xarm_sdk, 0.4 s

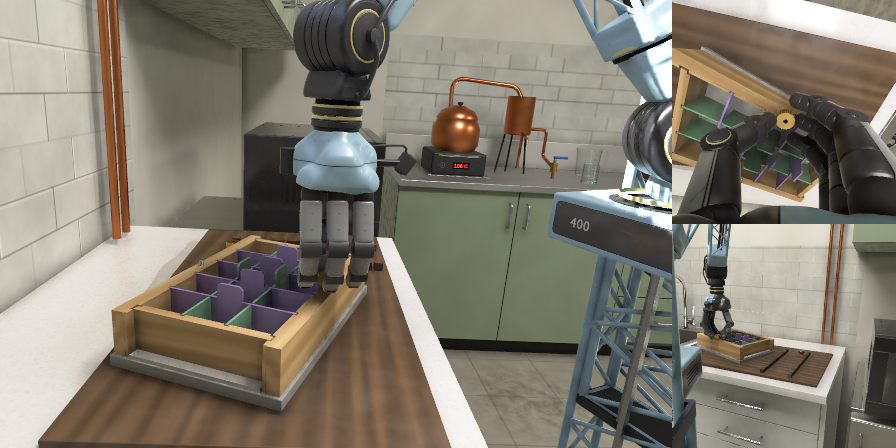R 613 -70 112, -1 -1 -100, 28 96 -1, 23, tips 0 -22 176, 30 15 176, 0 24 179, -30 15 176. Camera 865 462 331, -42 -87 -26, -90 42 6
arm.set_servo_cartesian([613.4, -70.3, 111.7, -179.5, -0.2, 163.9])
arm.set_gripper_position(126)
arm.move_thumb(0.0, -21.8, 175.6)
arm.move_index(30.3, 15.2, 176.5)
arm.move_middle(0.0, 24.0, 178.6)
arm.move_ring(-30.3, 15.0, 176.2)

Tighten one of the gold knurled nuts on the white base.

arm.set_servo_cartesian([611.6, -68.6, 112.5, -179.4, 0.2, 119.9])
arm.set_gripper_position(120)
arm.move_thumb(0.0, -22.3, 175.5)
arm.move_index(30.3, 15.7, 176.5)
arm.move_middle(0.0, 23.8, 178.2)
arm.move_ring(-30.3, 15.6, 176.2)
